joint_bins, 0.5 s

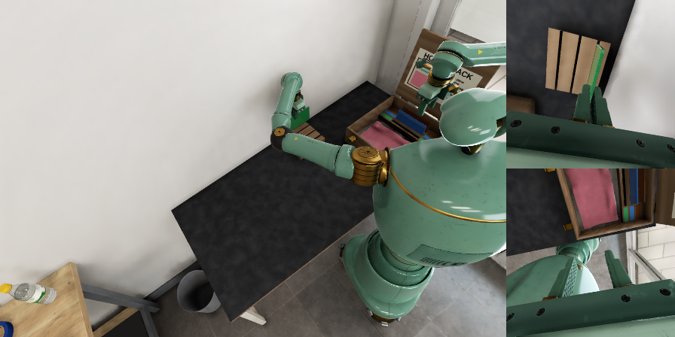R joints 129 7 -86 100 -94 112 13, 331 37 393, 0 -1 -100, 71 -70 1, 44. L joints 75 70 -64 79 121 -116 -1, 479 522 183, -1 -1 -100, 72 70 -1, 5. Torso joints 332. Base. Camera -445 364 1203, 50 25 -83, 18 -97 -19

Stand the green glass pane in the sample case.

128 128 128 128 128 128 128 103 145 111 125 162 148 99 144 0 128 128 128 128
